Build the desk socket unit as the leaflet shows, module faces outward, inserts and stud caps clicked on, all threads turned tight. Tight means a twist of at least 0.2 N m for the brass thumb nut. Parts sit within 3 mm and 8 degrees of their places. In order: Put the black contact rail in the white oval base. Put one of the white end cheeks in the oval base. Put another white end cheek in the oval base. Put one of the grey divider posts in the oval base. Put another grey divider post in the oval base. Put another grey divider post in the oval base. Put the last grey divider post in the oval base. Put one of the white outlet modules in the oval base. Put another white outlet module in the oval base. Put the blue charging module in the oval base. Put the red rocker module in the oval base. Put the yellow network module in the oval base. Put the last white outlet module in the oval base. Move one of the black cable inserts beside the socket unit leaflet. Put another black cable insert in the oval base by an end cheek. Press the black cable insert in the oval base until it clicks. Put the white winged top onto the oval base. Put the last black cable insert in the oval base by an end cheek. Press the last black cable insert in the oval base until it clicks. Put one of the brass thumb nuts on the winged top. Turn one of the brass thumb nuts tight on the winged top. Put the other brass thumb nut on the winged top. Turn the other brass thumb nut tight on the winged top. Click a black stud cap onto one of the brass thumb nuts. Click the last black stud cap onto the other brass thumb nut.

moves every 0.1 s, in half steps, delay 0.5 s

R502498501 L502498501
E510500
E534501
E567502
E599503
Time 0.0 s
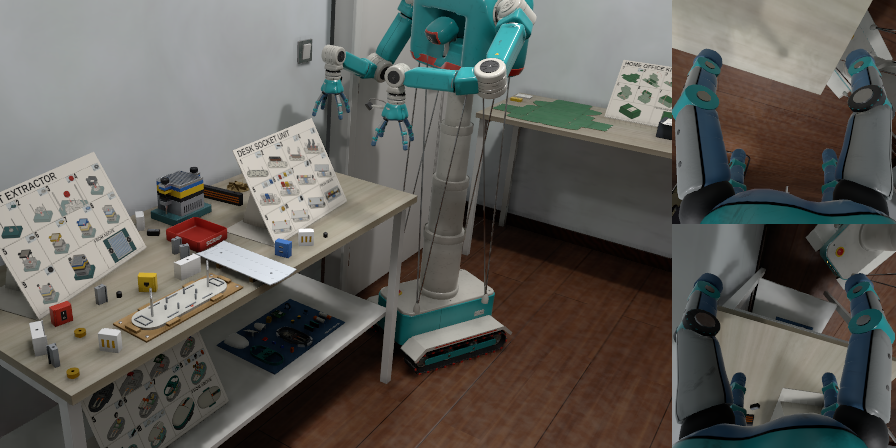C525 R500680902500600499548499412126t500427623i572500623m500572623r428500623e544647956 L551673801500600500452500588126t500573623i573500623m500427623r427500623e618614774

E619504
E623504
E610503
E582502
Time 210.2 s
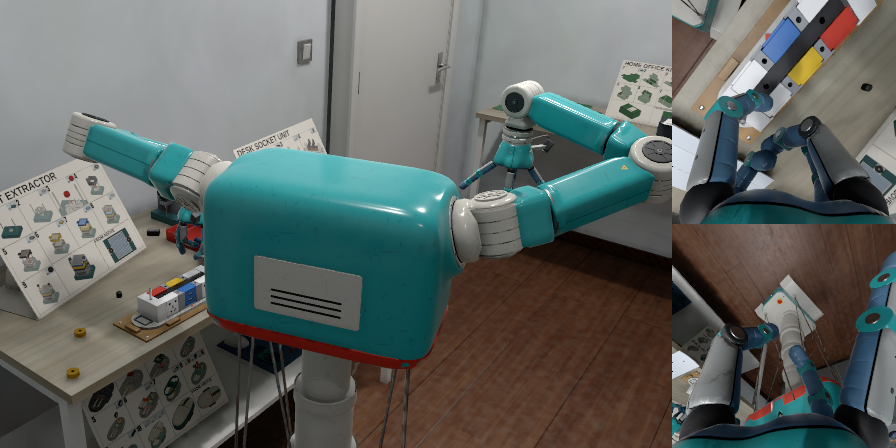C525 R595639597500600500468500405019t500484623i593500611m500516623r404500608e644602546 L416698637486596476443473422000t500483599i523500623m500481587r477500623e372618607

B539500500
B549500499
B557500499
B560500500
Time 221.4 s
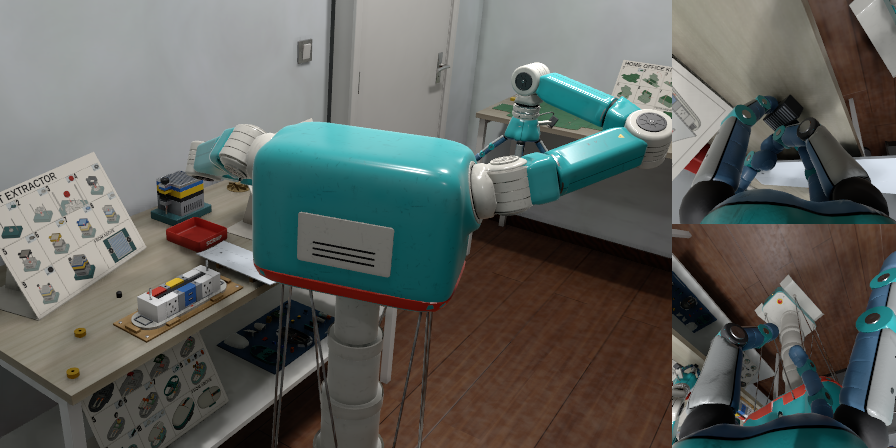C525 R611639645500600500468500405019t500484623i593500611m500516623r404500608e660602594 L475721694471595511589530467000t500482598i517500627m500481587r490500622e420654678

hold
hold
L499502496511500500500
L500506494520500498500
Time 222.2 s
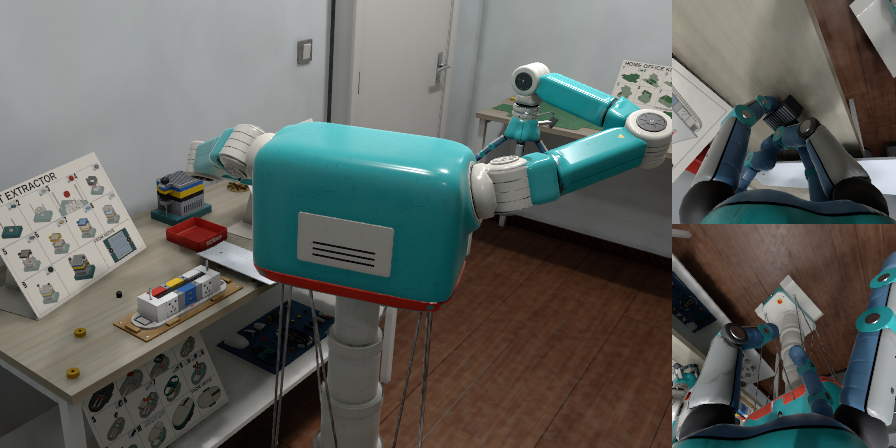C525 R611639645500600500468500405019t500484623i593500611m500516623r404500608e660602594 L475721694472595511590530467000t500482598i517500628m500481587r490500622e420654678

hold
hold
L498498499i509500501r492500499
Li508500499
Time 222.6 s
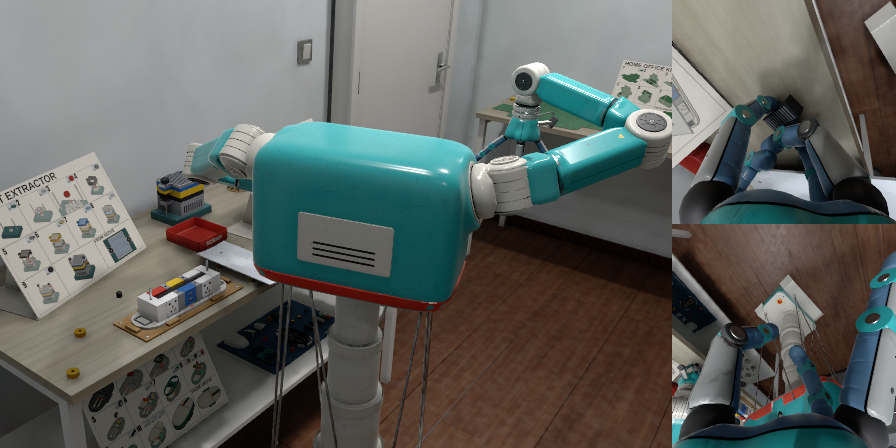C525 R611639645500600500468500405019t500484623i593500611m500516623r404500608e660602594 L475723694474593525590533472000t500482598i517500627m500481587r490500622e418656676

Li509500499r492500499
Li508500499r491500499
Li508500498r488500502
Li508500498r485500503
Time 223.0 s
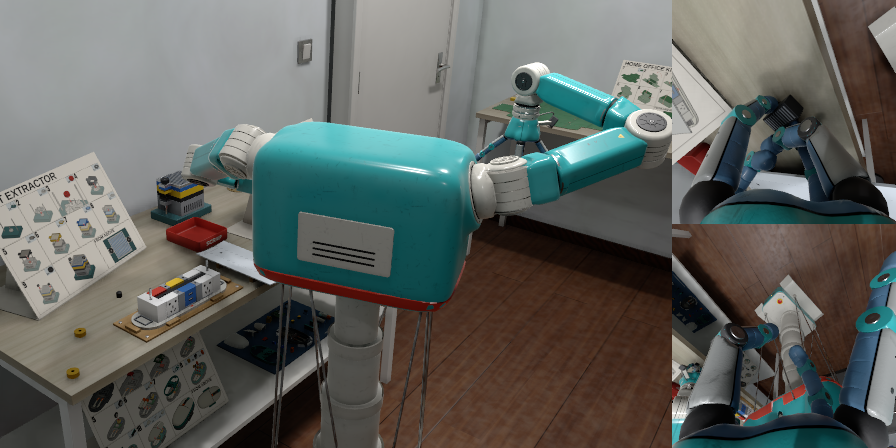C525 R611639645500600500468500405019t500484623i593500611m500516623r404500608e660602594 L475723694474593527590533473000t500482598i517500627m500481587r490500622e418656676

Li506500498
Li503500498
Lr495500501
Lr494500501
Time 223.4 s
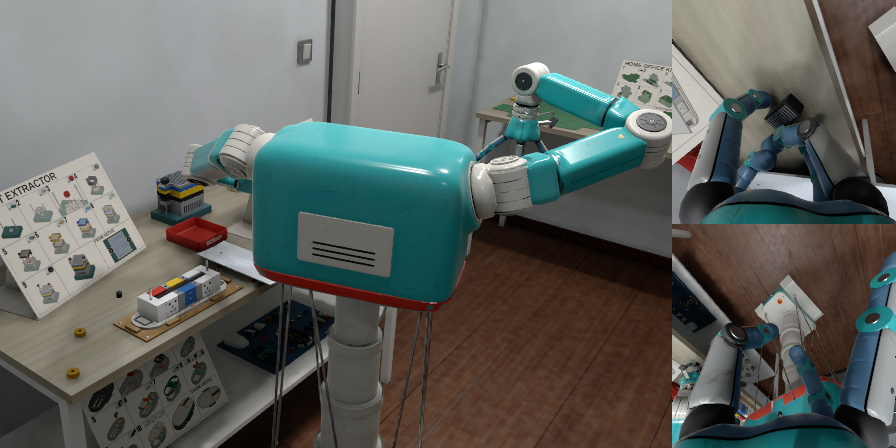C525 R611639645500600500468500405019t500484623i593500611m500516623r404500608e660602594 L475723694474593527590533473000t500482598i526500627m500481587r482500620e418656676

Lr492500501
Lr491500502
L499496497r491500502
L499488497
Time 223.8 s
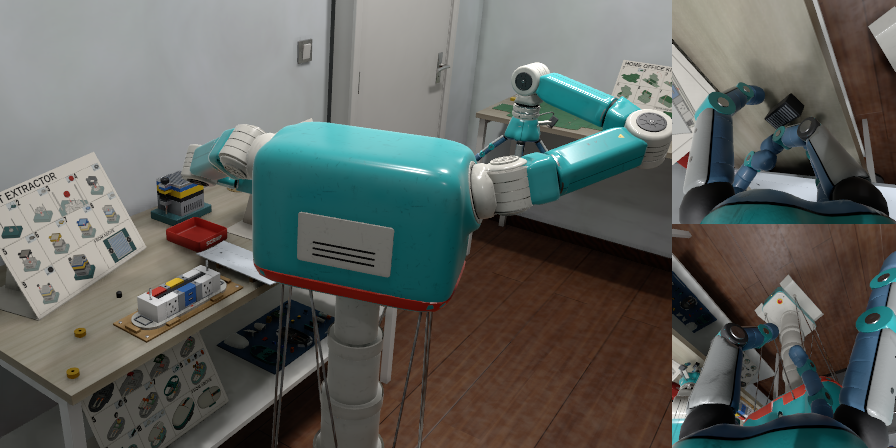C525 R611639645500600500468500405019t500484623i593500611m500516623r404500608e660602594 L475723694474593527590533473000t500482598i533500624m500481587r469500623e418656676

L499476497r494500501
L500462500r502500500
L500452500r506500499
L500448500r507500499
L498452499
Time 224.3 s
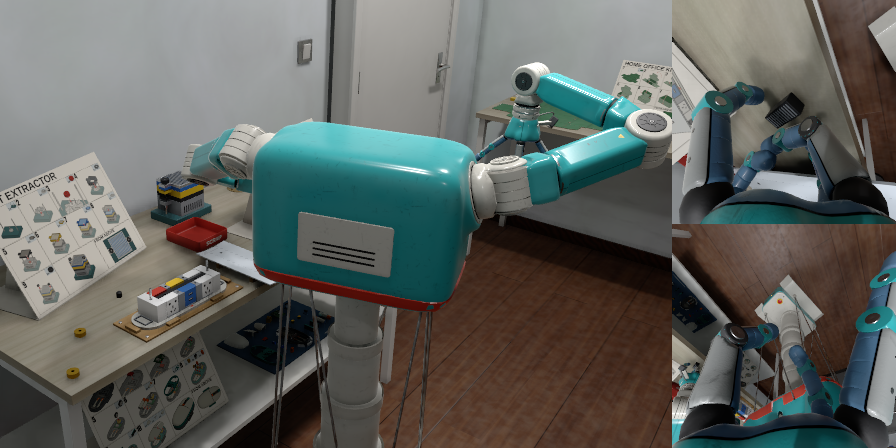C525 R611639645500600500468500405019t500484623i593500611m500516623r404500608e660602594 L475723693474593527590533473000t500482598i533500623m500481587r463500624e418656676

L500468500
hold
hold
hold
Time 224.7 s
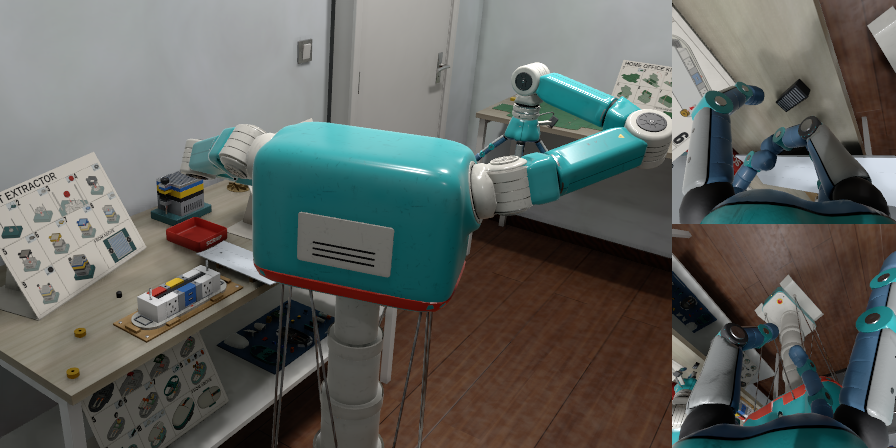C525 R611639645500600500468500405019t500484623i593500611m500516623r404500608e660602594 L475715694474593527590533473000t500483598i533500623m500481587r463500624e417652677

L492476512503492497500
L481448529507482492500
L470422544510474489500
L464406555512468485500
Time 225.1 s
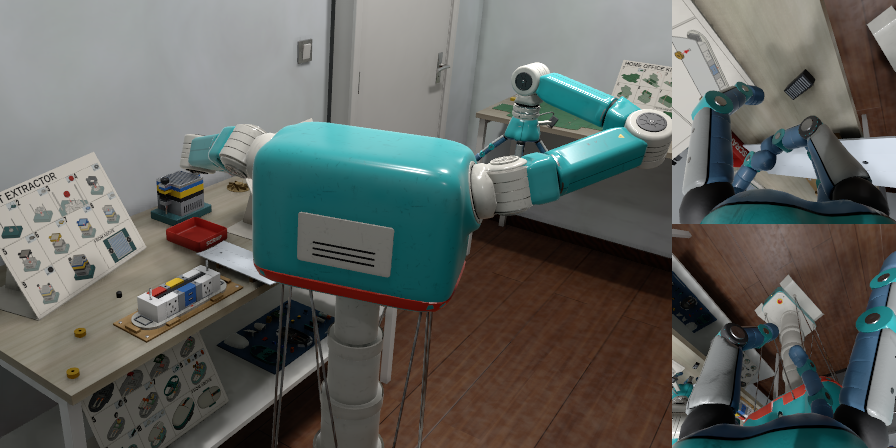C525 R611639645500600500468500405019t500484623i593500611m500516623r404500608e660602594 L475710694474593527590533473000t500482598i533500623m500481587r466500624e417649678

L461398558514464484500
L460398560514464484500
L460398560513466486500
L462398561513464486500
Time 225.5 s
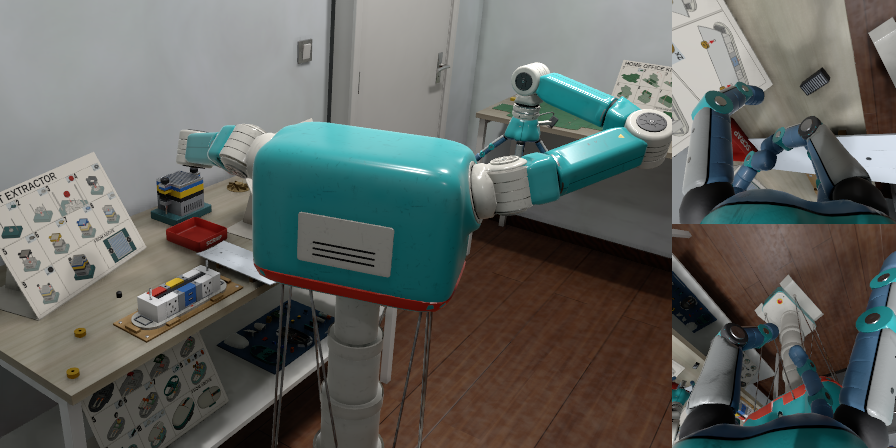C525 R611639645500600500468500405019t500484623i593500611m500516623r404500608e660602594 L472703698476593528594530482000t500482598i533500623m500481587r467500624e414646678

L462398561514464484500
L460398560514464484500
L451400555512462483500
L442406545513460481500
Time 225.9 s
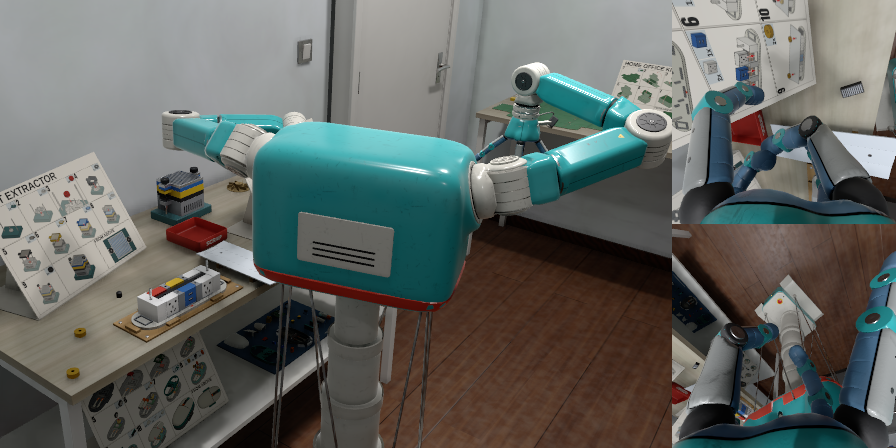C525 R611639645500600500468500405019t500484623i593500611m500516623r404500608e660602594 L464681711479593531598519510000t500482598i533500623m500481587r467500624e406633675

L419422525515460480500
L398442502516458478500
L385468477514458479500
L382486461513462481500
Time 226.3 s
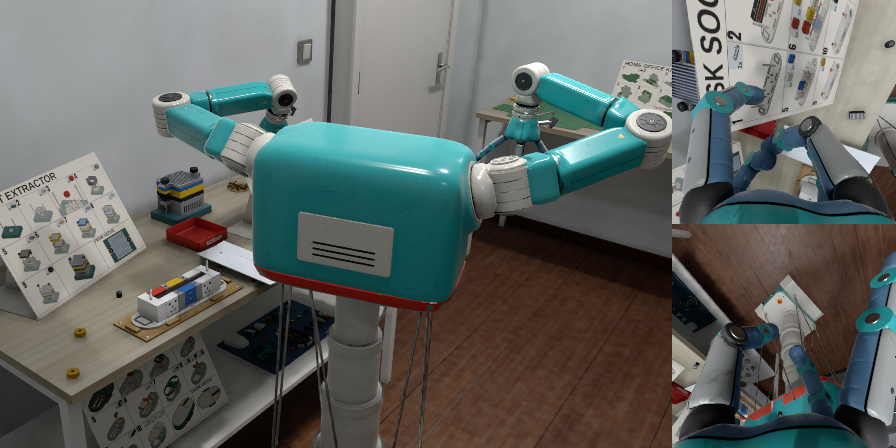C525 R611639645500600500468500405019t500484623i593500611m500516623r404500608e660602594 L455659724482592535593504537000t500482598i533500623m500481587r467500624e402622672

L384496455513466481500
L391502455511466481500
L408530461512462479500e511410407
L429562473512460477500
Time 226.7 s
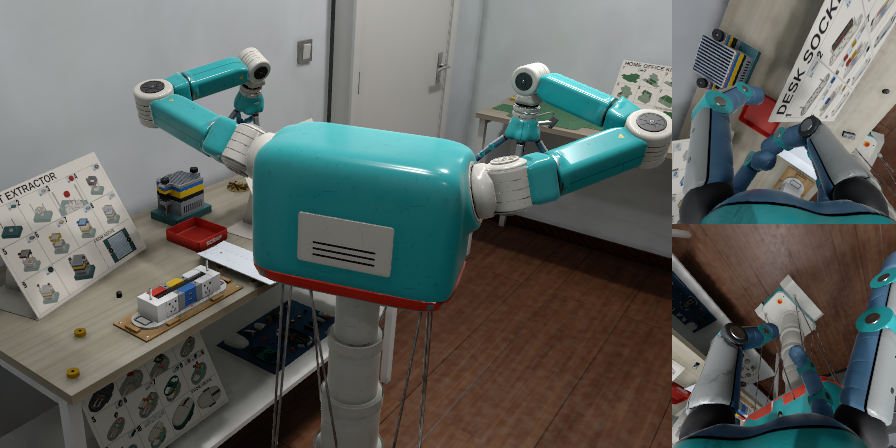C525 R611639645500600500468500405019t500484623i593500611m500516623r404500608e660602594 L437645729485591539576485563000t500483598i533500623m500481587r467500624e394613663

L460578486510468478500
L485572495507478486500
L501542498505488493500
L503512499
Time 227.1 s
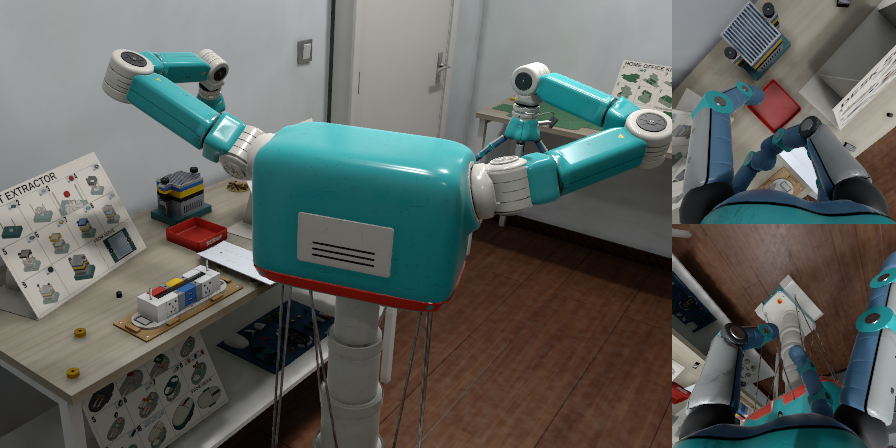C525 R611639645500600500468500405019t500484623i593500611m500516623r404500608e660602594 L412645720487589543553470579000t500482598i533500623m500481587r467500624e387591635

hold
hold
B503500500
B510500500
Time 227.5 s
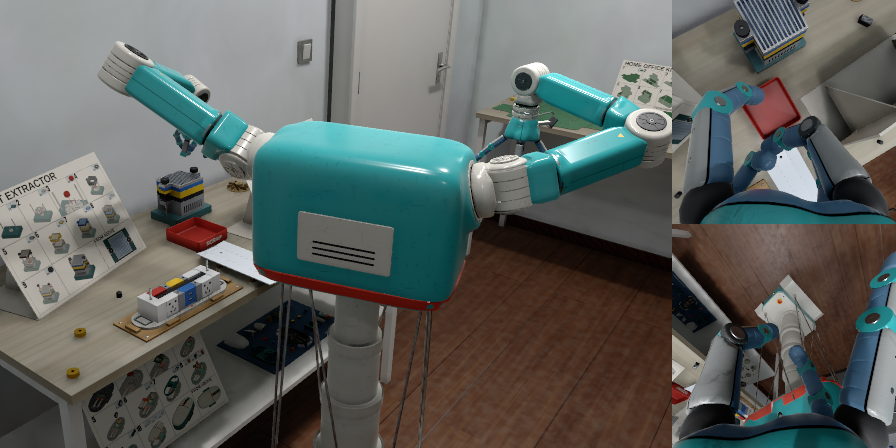C525 R611639645500600500468500405019t500484623i593500611m500516623r404500608e660601594 L405661718489588546530458586000t500483598i533500623m500481587r467500624e388586630

B520500500
B531500500
B541500500
B549500500
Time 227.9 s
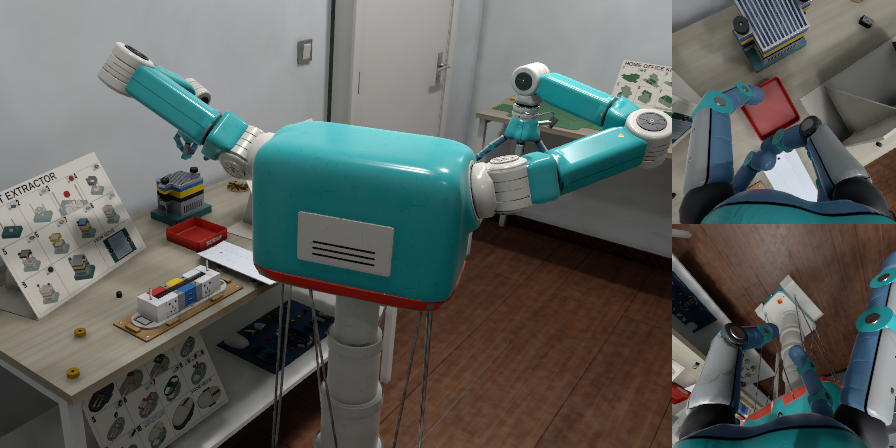C525 R611639645500600500468500405019t500484623i593500611m500516623r404500608e660601594 L406662718489588547529458586000t500482598i533500623m500481587r467500624e388587630

B556500500
B561500499
B565500499
B567500499
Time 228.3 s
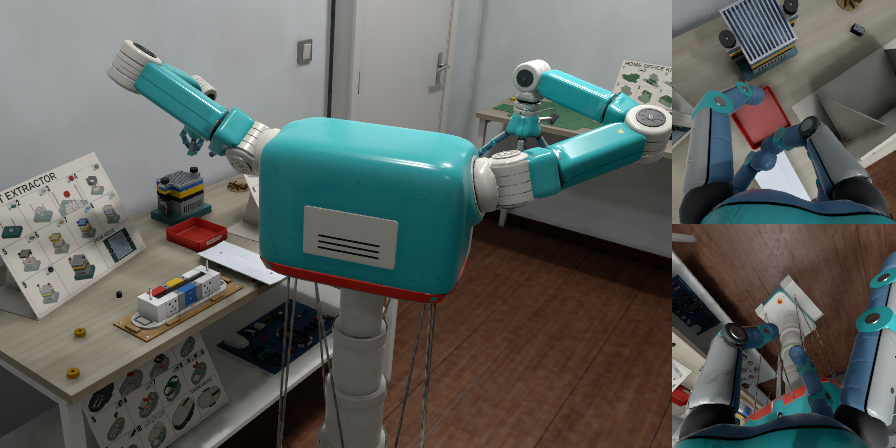C525 R614638655500600500468500405019t500484623i593500611m500516623r404500608e662601602 L409661727489588547530458586000t500482598i533500623m500481587r467500624e391587638

B567500499
B565500499
B561500498
B555500498
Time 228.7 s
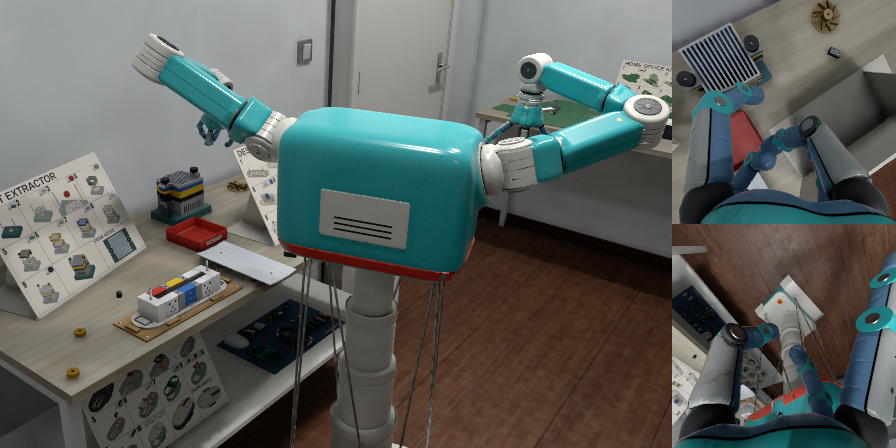C525 R622639679500600500468500405019t500484623i593500611m500516623r404500608e670601624 L417661751489588547530458586000t500482598i533500623m500481587r467500624e398587661

B548500498
B539500499
B528499499
B518499500
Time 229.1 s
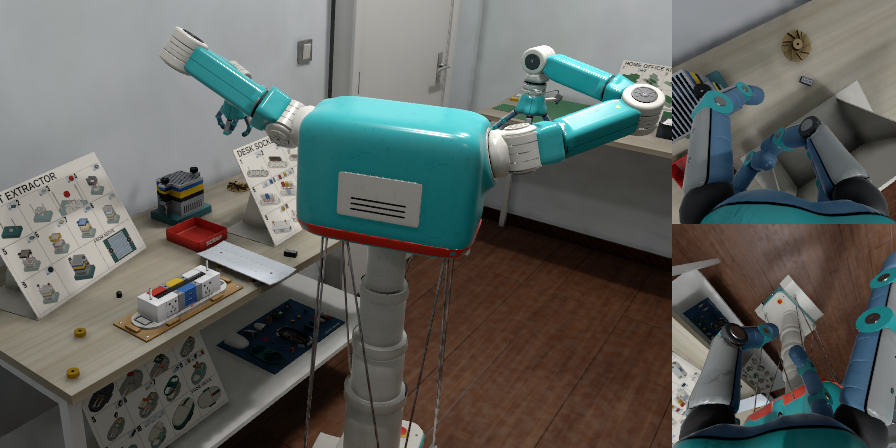C525 R631639706500600500468500405019t500484623i593500611m500516623r404500608e679601651 L426662779489588547530458586000t500482598i533500623m500481587r467500624e407587688

hold
hold
L499502497501498498500 B500500500
L501532509504484489500
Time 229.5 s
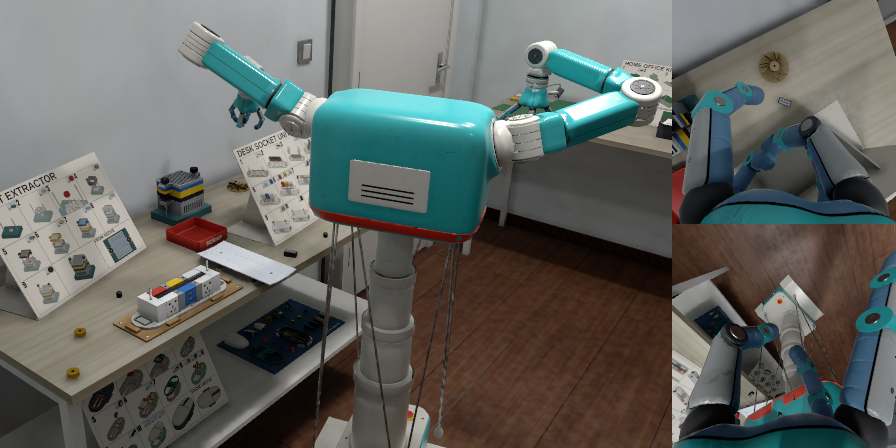C525 R638639724500600500468499405019t500484623i593500611m500516623r404500608e686601671 L433662797489588547530458586000t500483598i533500623m500481587r467500624e414587708

L501568517507468479500
L500594519508464475500
L501604517510466476500
L502600511508472482500
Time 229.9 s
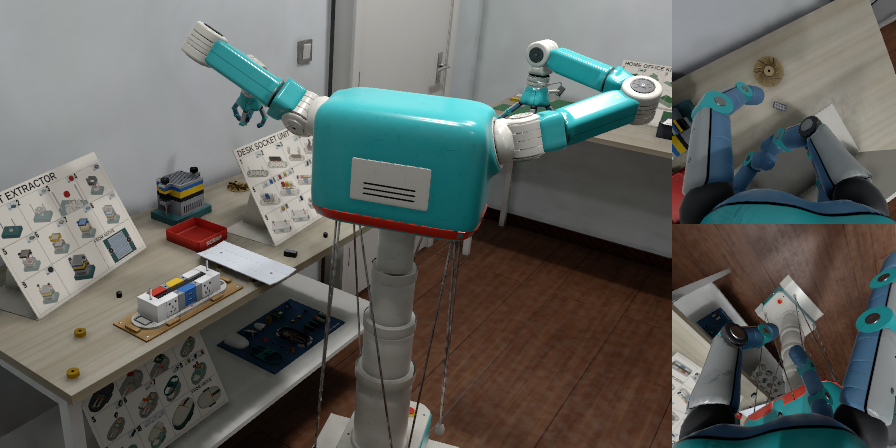C525 R639638726500600500468500405019t500484623i593500611m500516623r404500608e687601675 L434661800490588547530458586000t500482598i533500623m500481587r467500624e416586713

L504592506505478485500
L504584499
L504580495
L503570492
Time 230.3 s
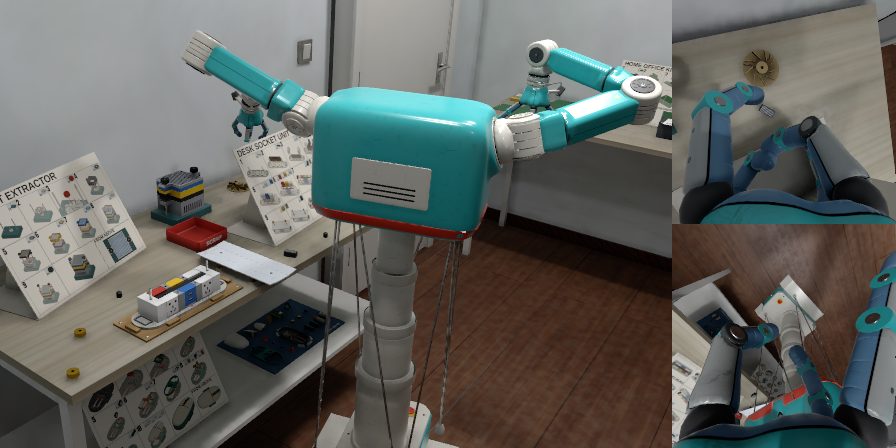C525 R639639726500600500468500405019t500484623i593500611m500516623r404500608e687601675 L434678804492587549505451587000t500483598i533500623m500481587r467500624e414593719

L505560491
L505550491
L505542491
L504524493
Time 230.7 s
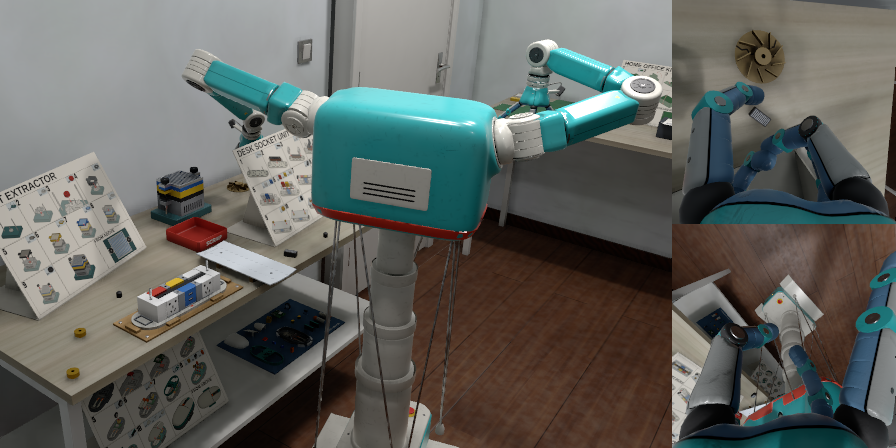C525 R639639726500600500468500405019t500484623i593500611m500516623r404500608e687601675 L435698805494586551489449585000t500482598i533500623m500481587r467500624e412607726

hold
hold
hold
hold
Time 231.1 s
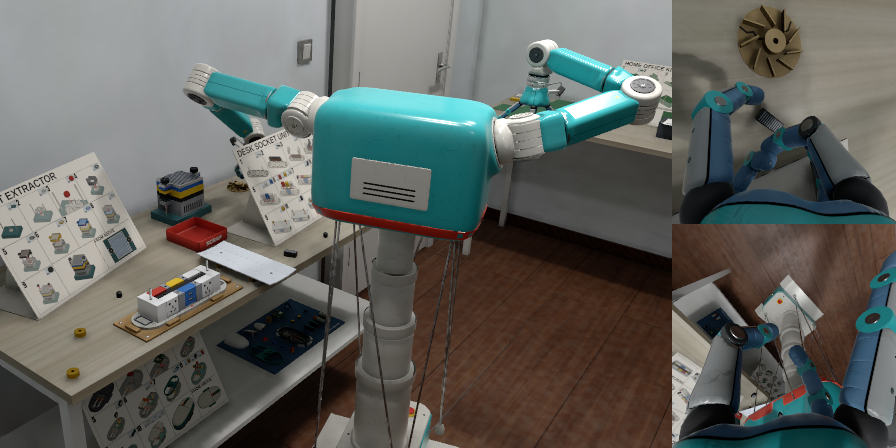C525 R639639726500600500468500405019t500484623i593500611m500516623r404500608e687601675 L436711804493586551489449585000t500482598i533500623m500481587r467500624e411617729

hold
L509518492
L520538486498500499500
L515538488
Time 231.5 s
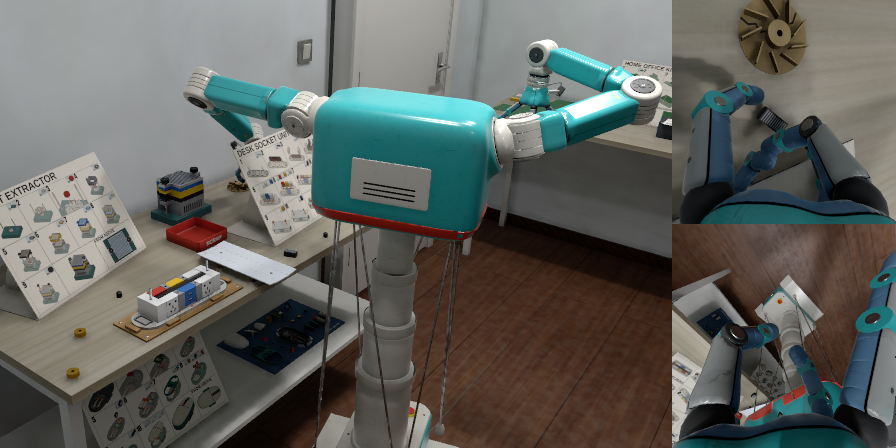C525 R639639726500600500468500405019t500484623i593500611m500516623r404500608e687601675 L436713803493586551489449585000t500482598i533500623m500481587r467500624e411620730

L504528495
L501522498
L500518500e504510508
Le504504508
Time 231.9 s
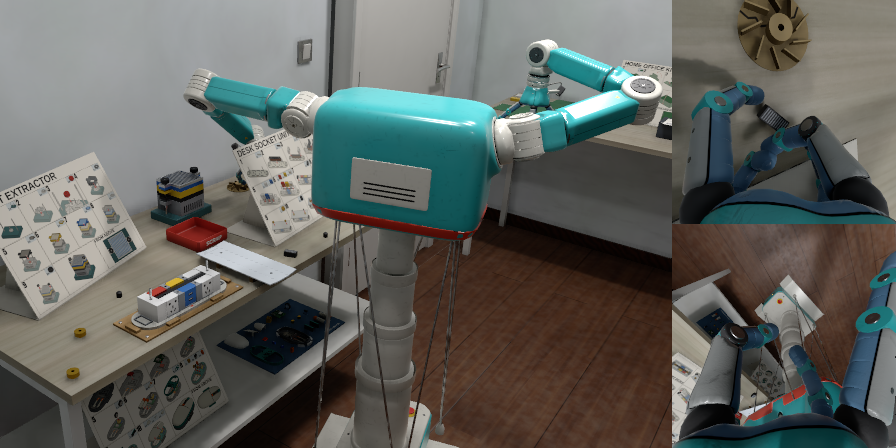C525 R639639726500600500468500405019t500484623i593500611m500516623r404500608e687601675 L438716802494586551489449585000t500482598i533500623m500481587r467500624e411621730

L500500500
hold
hold
Li491500500r509500500
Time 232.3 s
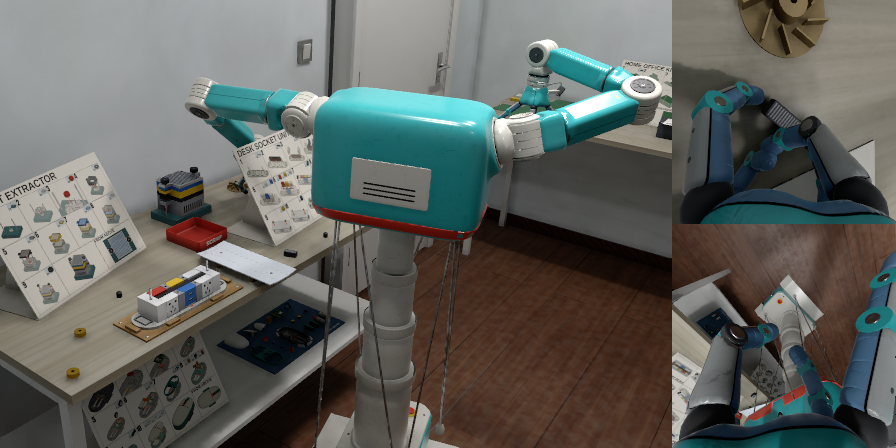C525 R639639726500600500468500405019t500484623i593500611m500516623r404500608e687601675 L439723801494586550489449586000t500483598i533500623m500481587r467500624e412627731

Li489500500r512500500
hold
hold
Lr503500499
Li496500499r504500498
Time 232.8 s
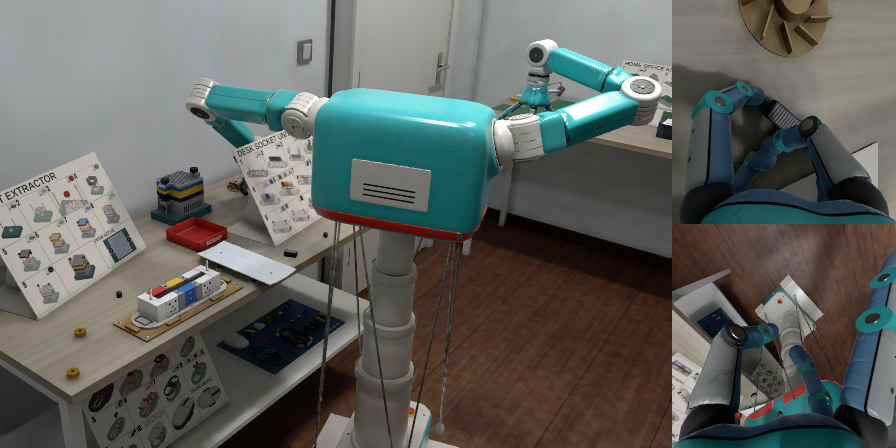C525 R639638726500600500468500405019t500484623i593500611m500516623r404500608e687602675 L439724801494586550489449585000t500482599i533500623m500481587r467500624e412628731

Li494500498r506500498
Li492500498r507500497
Li490500497r508500497
Li489500496r509500497
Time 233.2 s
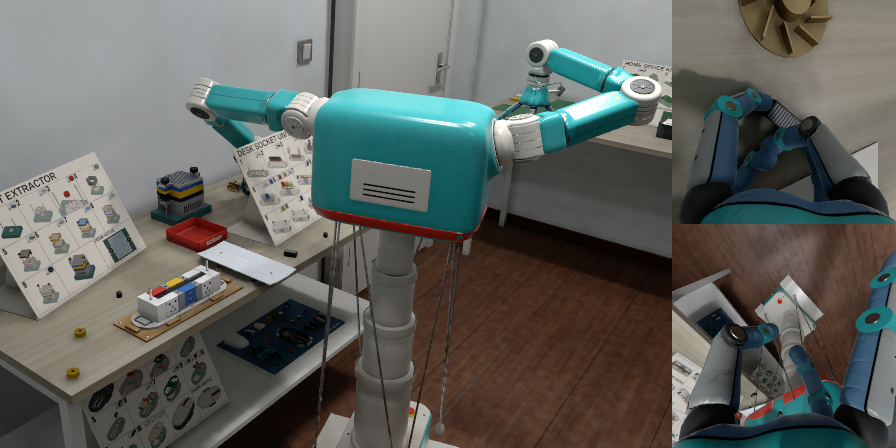C525 R639639726500600500468500405019t500484623i593500611m500516623r404500608e687602675 L439724801494586550489449585000t500482598i524500624m500481587r476500624e412628731

Li489500496r510500497
hold
hold
hold
hold
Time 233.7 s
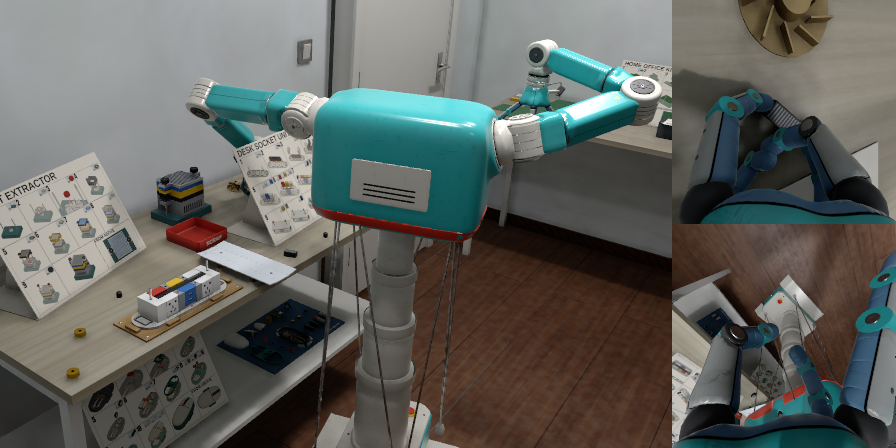C525 R639639726500600500468500405019t500484623i593500611m500516623r404500608e687602675 L439724801494586550489449585000t500483598i523500624m500481587r477500623e412628731

L501496498
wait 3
L498482499
L495464502
L489450509
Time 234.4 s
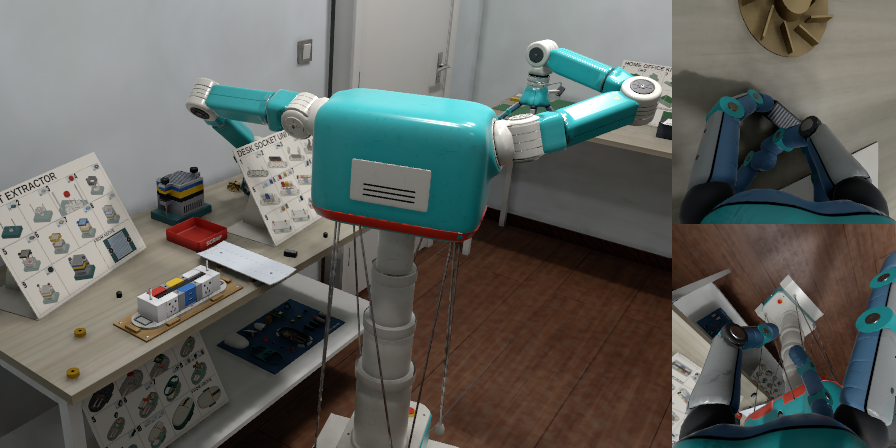C525 R639639726500600500468500405019t500484623i593500611m500516623r404500608e687602675 L439724801494586550489449586000t500482598i522500624m500481587r477500624e412628731

L480440514
L480422516
L485408514500502500500
L490392509500504500500
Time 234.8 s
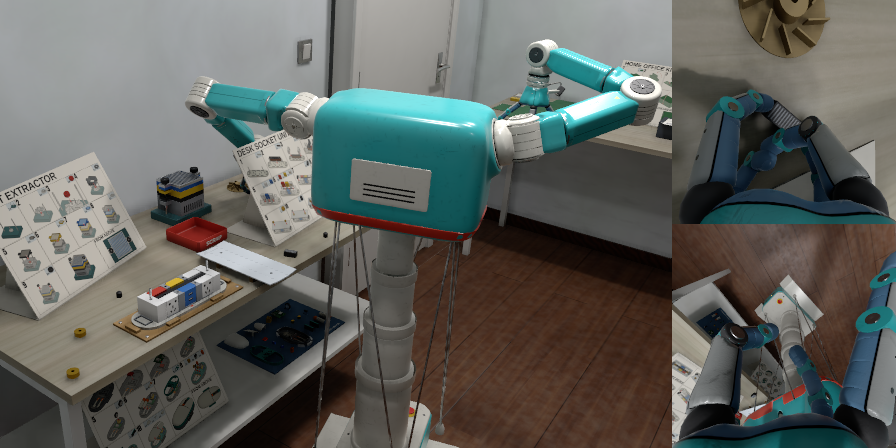C525 R639639726500600500468500405019t500484623i593500611m500516623r404500608e687602675 L439721801494586550489449585000t500482598i522500624m500481587r477500624e412626731

L494382504497508501500
L497376501496518501500
L499374497493526502500
L501376496491536501500
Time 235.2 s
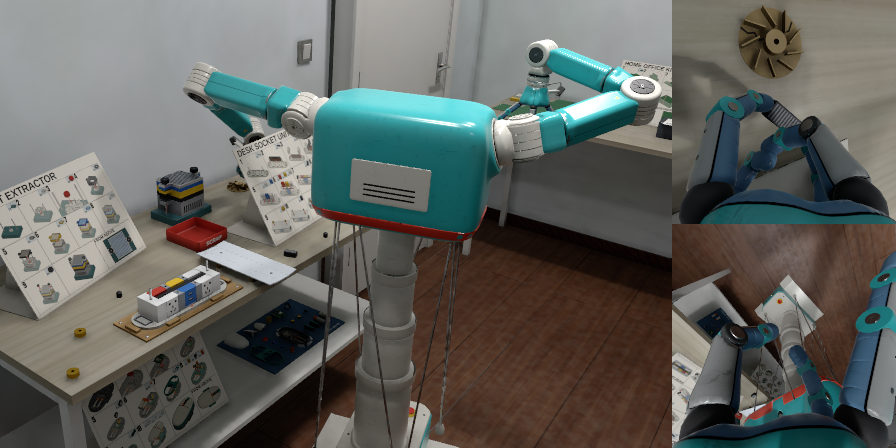C525 R639639726500600500468500405019t500484623i593500611m500516623r404500608e687602675 L435707804494586550489449585000t500483598i522500624m500481587r477500624e412616729

L506380494489546501500
L523384489489556501500
L542392483492564497500
L570418473495566496500
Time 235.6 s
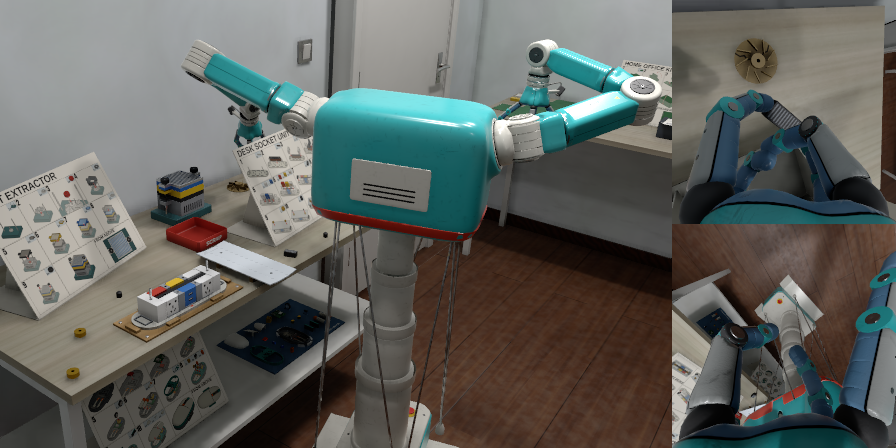C525 R639639726500600500468500405019t500484623i593500611m500516623r404500608e687602675 L434682805498587549498451587000t500482598i522500624m500481587r477500624e413600722

L596448465495564496500
L610476461497562497500
L612490462500558494500
L615496461501556492500
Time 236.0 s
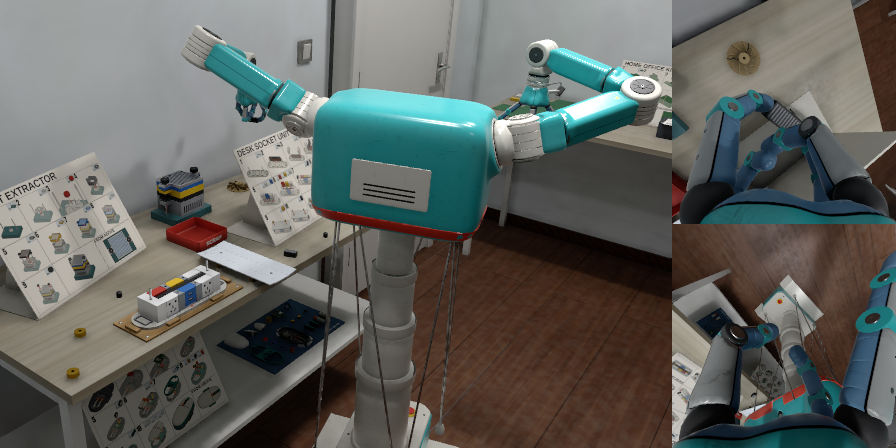C525 R639639726500600500468500405019t500484623i593500611m500516623r404500608e687602675 L438656803513591540530458585000t500482598i522500624m500481587r477500624e415589714

L615496461501556492500
L599498464501548492500
L579498474501538492500
L546496484501522496500
